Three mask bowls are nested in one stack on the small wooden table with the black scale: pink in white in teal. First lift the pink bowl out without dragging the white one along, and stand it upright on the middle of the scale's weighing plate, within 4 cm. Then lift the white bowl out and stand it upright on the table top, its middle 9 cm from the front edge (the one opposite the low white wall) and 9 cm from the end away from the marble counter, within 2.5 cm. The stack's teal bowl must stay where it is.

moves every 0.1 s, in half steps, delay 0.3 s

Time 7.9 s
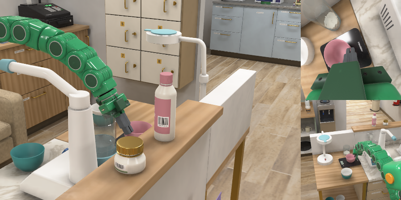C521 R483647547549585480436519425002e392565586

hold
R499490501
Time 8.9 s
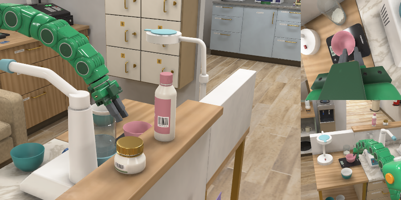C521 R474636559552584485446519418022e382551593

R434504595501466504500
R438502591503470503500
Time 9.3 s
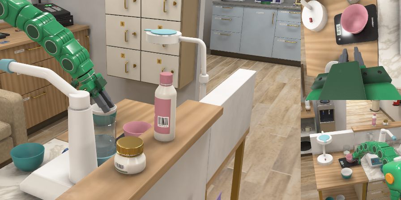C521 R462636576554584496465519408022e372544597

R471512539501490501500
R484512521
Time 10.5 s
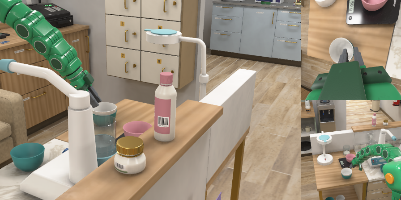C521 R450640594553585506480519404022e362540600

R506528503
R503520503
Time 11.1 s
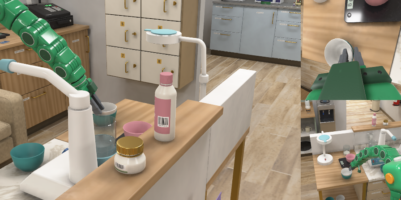C521 R452648595552586506479519404022e367545600

hold
hold
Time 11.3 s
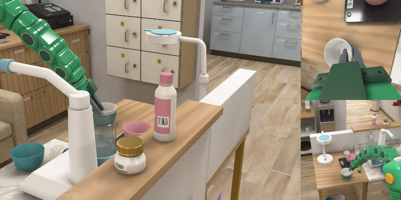C521 R452648594552585506479519404022e367545600

hold
R500496500
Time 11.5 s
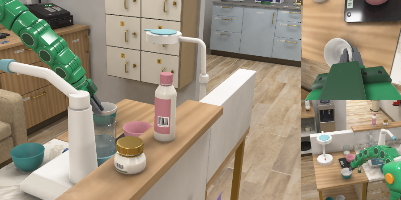C521 R452648595552586506479519404011e367545600

R500492500
R500490500
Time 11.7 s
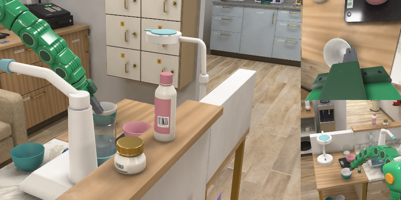C521 R452648595551586506479519404002e367545600

hold
hold
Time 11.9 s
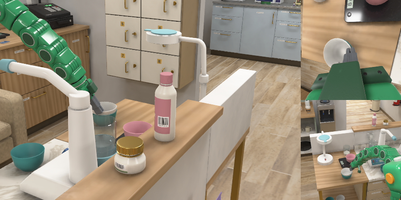C521 R452648595552586506479519404002e367545600

hold
hold
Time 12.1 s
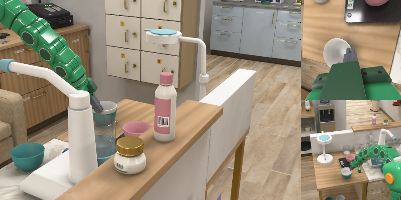C521 R452647595552585506479519404002e367545600

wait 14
R500498500501500499500
hold
hold
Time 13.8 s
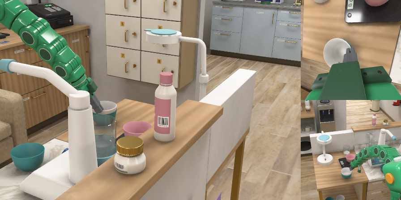C521 R452647595552586506479519404002e367545600

hold
hold
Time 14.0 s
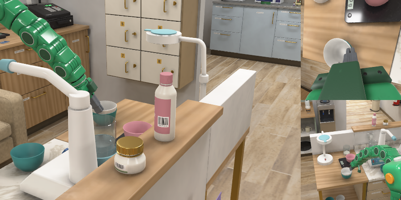C521 R452647595552585506479519404002e366545600

hold
hold
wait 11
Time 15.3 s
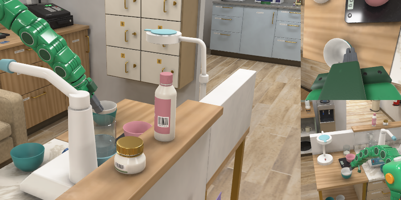C521 R452647595552585506479519404002e366545599

hold
hold
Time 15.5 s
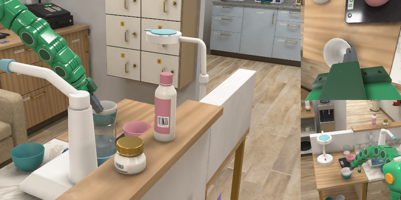C521 R452647595552585506479519404002e366545599

hold
R500478500
R501454501
R508436514
R518432533
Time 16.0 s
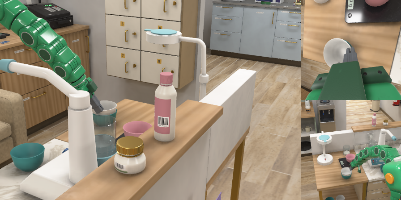C521 R452646595552585506479519404002e366544600

R536446560
R550468583500500500500
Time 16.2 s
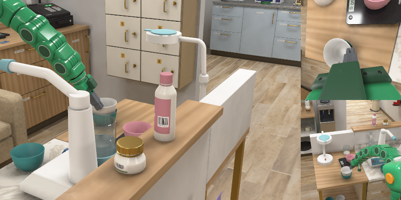C521 R453642595552585506479519404002e365542601

R557488596
R558498597500500500500
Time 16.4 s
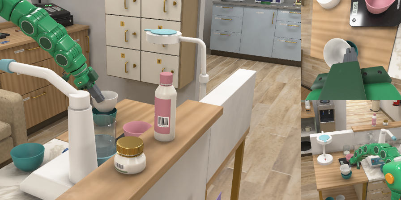C521 R454634598552585506479519404002e364538605

R557506596499500499500
R554514593
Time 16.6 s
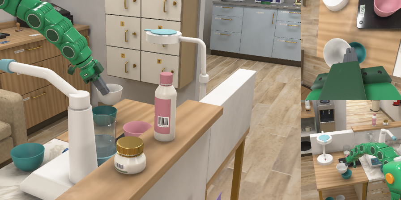C521 R460631607551586506479519404002e368536613

R550538588
R546556578
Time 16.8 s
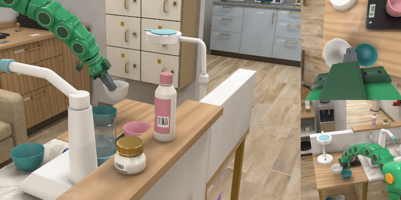C521 R466631617551586505479518404002e373538622

R533568554
R519572531500500500500
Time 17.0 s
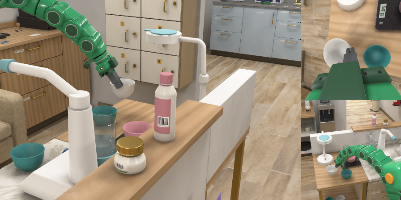C521 R472632627551586504479518404002e378541631

R508562514
R501544504
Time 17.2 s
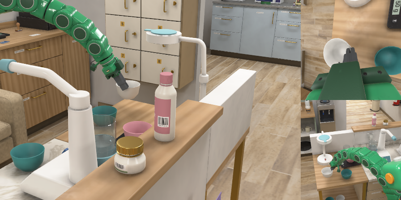C521 R477638636551586504479518404002e383546637

R499524499
R500510497
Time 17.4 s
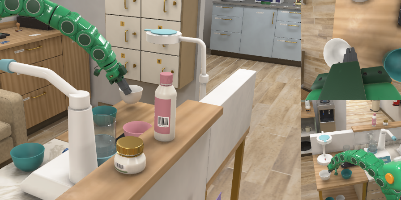C521 R479648640550586504479517404002e388553640

hold
R501502499
